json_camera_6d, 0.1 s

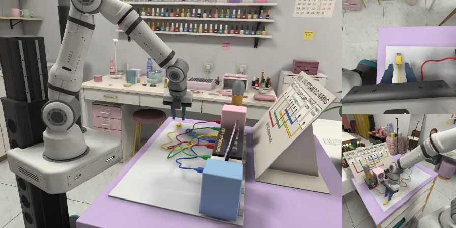R 32 9 1070, 4 74 67, 98 10 -16, 29. Camera 412, 3 -95 -32
{"arm": {"position": [0.032, 0.009, 1.070], "rotation": [0.185, -0.667, 0.722, 0.982, 0.098, -0.162], "gripper": 0.029}}

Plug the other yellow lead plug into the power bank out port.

{"arm": {"position": [0.032, 0.009, 1.069], "rotation": [0.184, -0.661, 0.728, 0.983, 0.100, -0.157], "gripper": 0.029}}
